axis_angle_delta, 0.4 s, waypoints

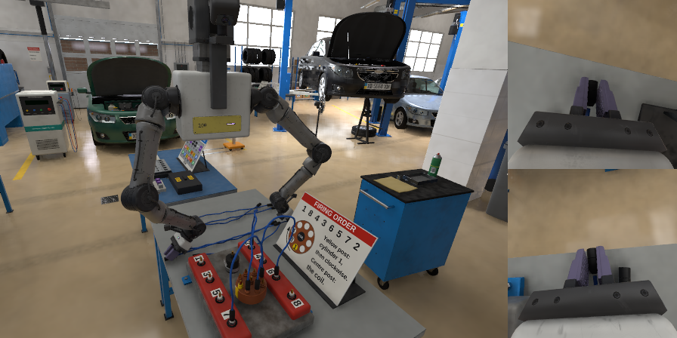R 140 -247 29, 13 -74 -66, -99 -17 0, 16. L 75 413 41, -9 57 -82, 99 17 0, 17. Base. Camera 1182 -300 849, -85 37 -37, 38 92 4

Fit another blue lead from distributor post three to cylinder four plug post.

right position: 0.2 -1.4 -0.1; rotation: -0.99 -0.11 0.02 1.3; gripper: 0.0
left position: -0.1 0.8 0.0; rotation: 0.99 0.11 0.07 1.0; gripper: 0.0
base: 0.0 0.0 0.0
